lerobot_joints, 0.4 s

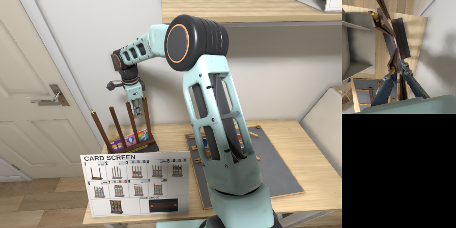R joints -11 46 24 79 -20 60 107, 557 259 267, 0 -1 -100, 93 38 0, 12. Torso joints 443. Base. Camera 0 131 830, 69 -4 -72, -5 -100 0
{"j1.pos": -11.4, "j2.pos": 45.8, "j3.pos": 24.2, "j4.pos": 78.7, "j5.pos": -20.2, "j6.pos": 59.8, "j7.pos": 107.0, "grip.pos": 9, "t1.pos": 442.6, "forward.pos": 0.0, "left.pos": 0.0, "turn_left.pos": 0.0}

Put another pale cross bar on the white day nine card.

{"j1.pos": -11.8, "j2.pos": 47.8, "j3.pos": 23.1, "j4.pos": 80.0, "j5.pos": -20.9, "j6.pos": 56.1, "j7.pos": 107.4, "grip.pos": 0, "t1.pos": 442.6, "forward.pos": 0.0, "left.pos": -0.1, "turn_left.pos": 0.0}
